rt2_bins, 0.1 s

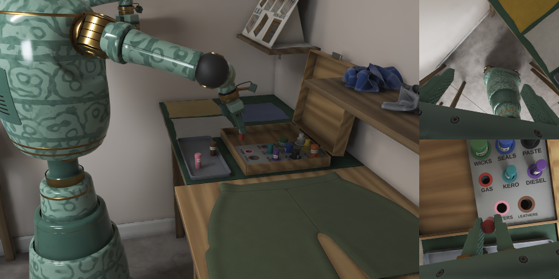R 488 -372 111, 30 -17 -94, -50 -87 0, 18. L 492 269 340, 0 0 -100, 0 -100 0, 110. Base. Camera -556 -1243 630, 66 65 -38, 70 -72 -1

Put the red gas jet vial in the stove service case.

0 138 121 128 128 128 128 218 128 128 128 128 128 128 0 128 128 128
